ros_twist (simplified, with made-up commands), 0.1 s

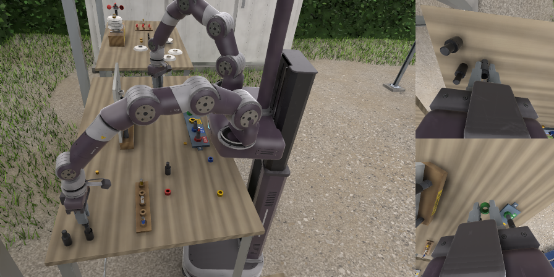R 399 -381 153, 0 1 -100, -57 -82 0, 23. L 557 359 39, 0 0 -100, 11 -99 0, 18. Base. Camera 222 952 815, -6 -80 -59, -100 2 8

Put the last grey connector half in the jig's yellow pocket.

right_twist: {linear: {x: 0.000, y: 0.000, z: 0.000}, angular: {x: 0.00, y: 0.00, z: 0.00}}
right_gripper: {position: 0.001}
left_twist: {linear: {x: 0.003, y: -0.002, z: 0.088}, angular: {x: 0.00, y: 0.00, z: 0.00}}
left_gripper: {position: 0.000}
cmd_vel: {linear: {x: 0.000, y: 0.000}, angular: {z: 0.00}}
